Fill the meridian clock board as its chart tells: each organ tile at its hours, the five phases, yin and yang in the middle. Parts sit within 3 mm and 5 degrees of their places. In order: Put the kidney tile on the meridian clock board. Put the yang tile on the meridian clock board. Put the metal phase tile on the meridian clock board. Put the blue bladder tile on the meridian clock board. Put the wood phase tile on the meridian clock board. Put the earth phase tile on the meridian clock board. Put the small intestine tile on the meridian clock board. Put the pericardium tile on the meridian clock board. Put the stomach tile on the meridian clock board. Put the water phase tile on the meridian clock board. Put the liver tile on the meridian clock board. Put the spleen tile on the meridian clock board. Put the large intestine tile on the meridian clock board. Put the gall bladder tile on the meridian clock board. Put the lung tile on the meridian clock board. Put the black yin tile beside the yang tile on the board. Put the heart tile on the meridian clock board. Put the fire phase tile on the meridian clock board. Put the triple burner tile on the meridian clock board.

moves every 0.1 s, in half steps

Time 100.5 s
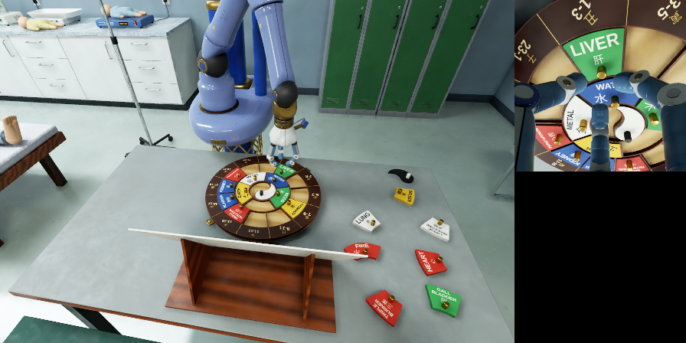C540 R515636433500600503508503400029t500477647i520511646m481511646e493504466

hold
hold
hold
B500502499
B499505498
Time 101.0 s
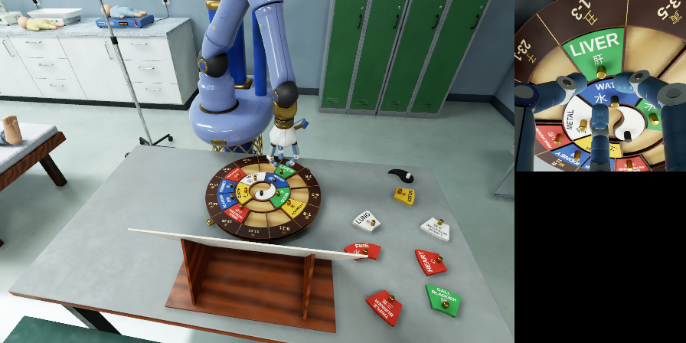C540 R515636433499600503508503400030t500477647i520511647m480511646e493505466

B499509498
B499513497
B498516495
B497520494
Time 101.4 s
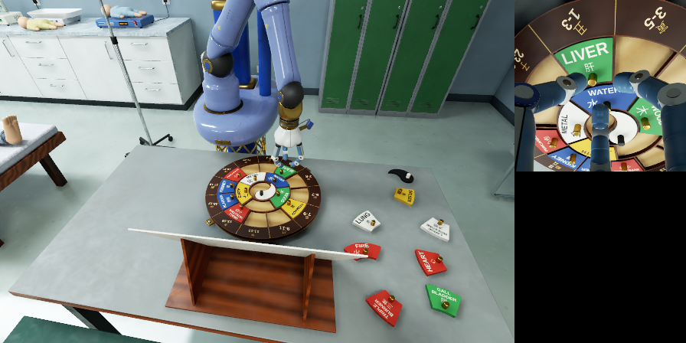C540 R519636432499600503508503400030t500477647i520511647m480511646e498505466

B497523493
B497527492
B497530492
B497532491
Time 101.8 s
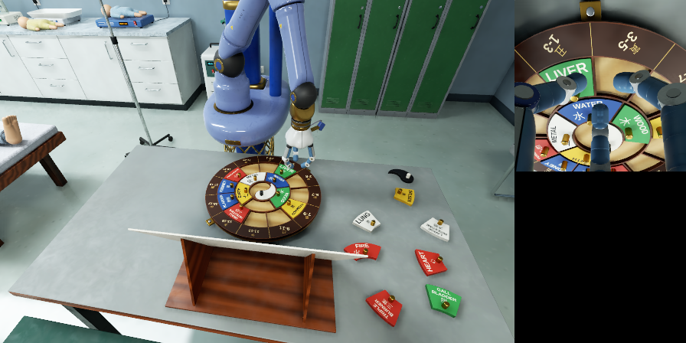C540 R529636430500600503505503400030t500477647i520511647m480511646e508505464

B496535490
B496538489
B496540488
B495541488
